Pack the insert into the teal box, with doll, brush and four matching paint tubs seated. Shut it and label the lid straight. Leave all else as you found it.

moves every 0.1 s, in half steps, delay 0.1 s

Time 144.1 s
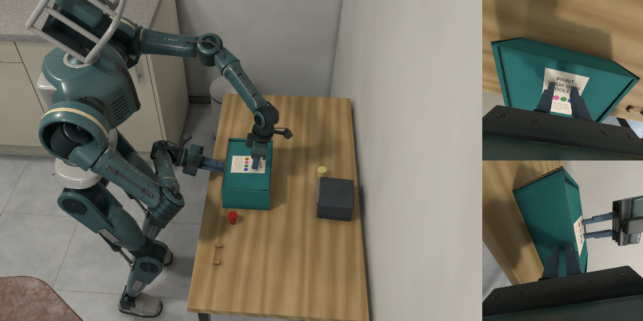C547 R476819534595531492530405498012e438781468 L500812533483599502492500400030e467735591

L470502502
L470502502
L470502502
L470504502
L470506502
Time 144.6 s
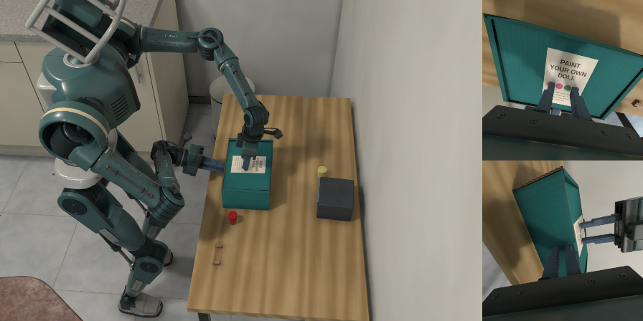C547 R476819534595531492530405497012e438781468 L492812534483598502492500400030e468734595

L470506502
L468504504
L468504502
L476504502
hold
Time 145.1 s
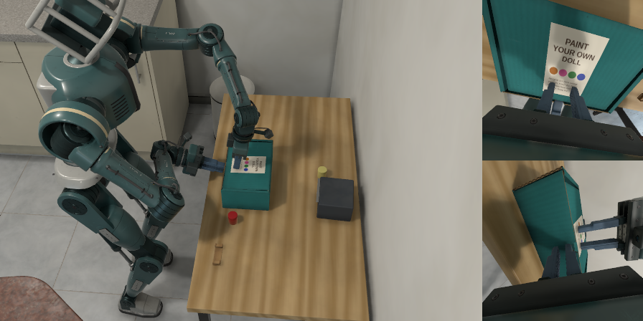C547 R476819534595531492530405497012e438781468 L485813534483599502492500400030e468732598

hold
hold
hold
L500482500
R500500500 L498460502502500500540
R484500501 L501444512500500500540
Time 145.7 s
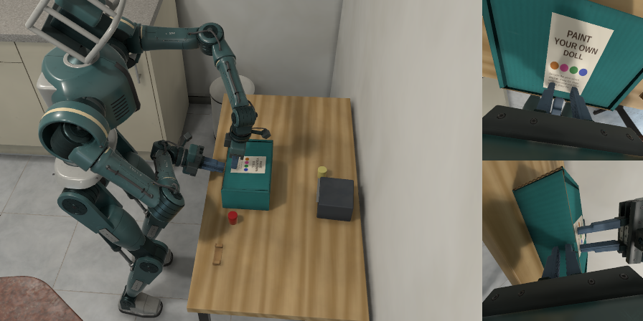C547 R476819534595531492530405497012e438781468 L484810534483598502492500400030e468730599

R469498494500500500540 L500444526500500500540
R468490472500500500540 L500446552500500500540e494458555
R476480444500500500540e477498437 L495450573
R482472419500500500540e459496407 L494452585
R483468407500500500540e450486395 L492456585
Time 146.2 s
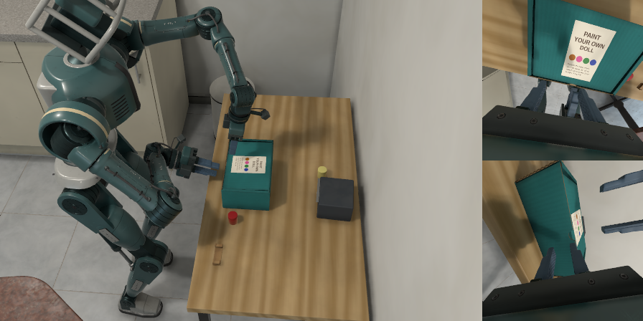C547 R469816527595531493531405497038e432781457 L483796547483599502492500400071e466721615

R485466403500500500538e459466399 L494456583
R485466405e463452404 L496460579
R487466405e459444407 L496468560
R487468411e454442415 L497480538
R489476429e459450435 L497488520
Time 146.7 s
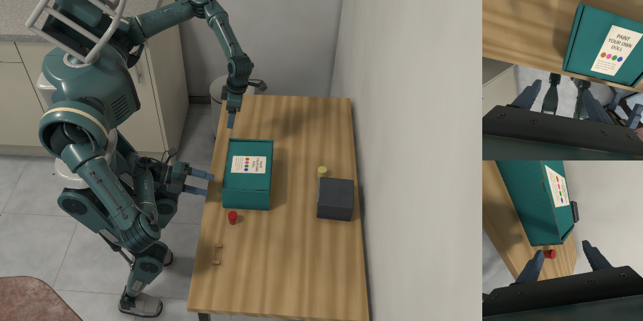C547 R465807502595531493531405497080e421769432 L482786565483599502492500400080e460716631

R493484452
R496492476 L500500504
R499496490
L500500500
hold
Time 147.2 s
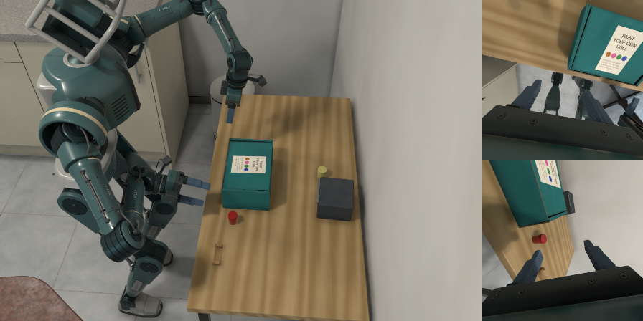C547 R464804493595531493531405497080e416764426 L482785567483598502492501400080e459715632

hold
hold
hold
hold
hold
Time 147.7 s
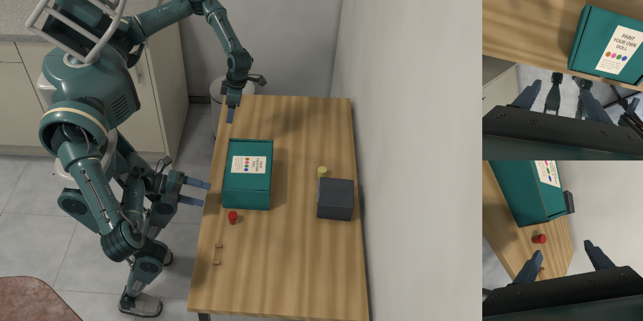C547 R464804493595531492531405497080e416764426 L482785567483598502492501400080e459715632

hold
hold
hold
hold
hold
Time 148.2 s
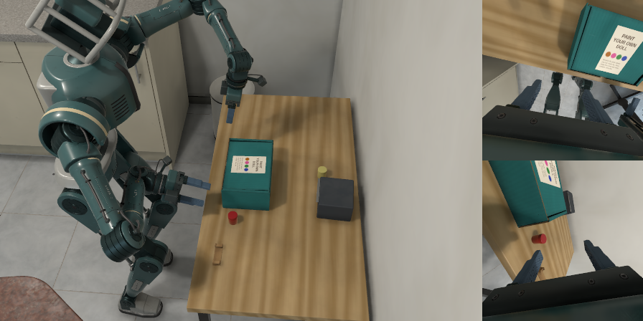C547 R464804493595531492531405497080e416764426 L482785567483598502492501400080e459715632

done
